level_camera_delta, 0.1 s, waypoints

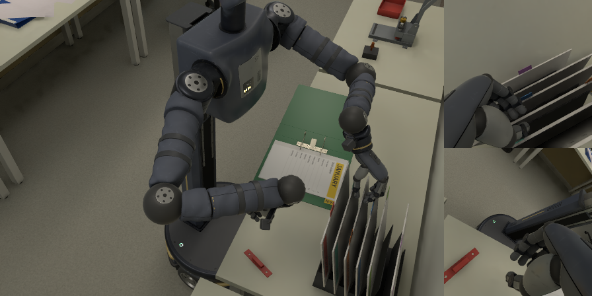R 116 1041 688, 21 98 4, -81 16 56, 17, tips 15 31 124, 21 63 126, 4 63 125, -13 63 122, -27 65 109. L 391 961 709, -21 94 -27, -87 -6 49, 12, tips 15 -34 124, 21 -60 125, 4 -61 125, -12 -62 121, -27 -63 109. Base. Camera 1990, 0 73 68, 100 0 0

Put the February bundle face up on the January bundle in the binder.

R500500501500499500499t500500500i500500500m500500500r500500500l499499500 L500517499500501500492t500496500i500505500m500505500r500504500l500503500 B500500500
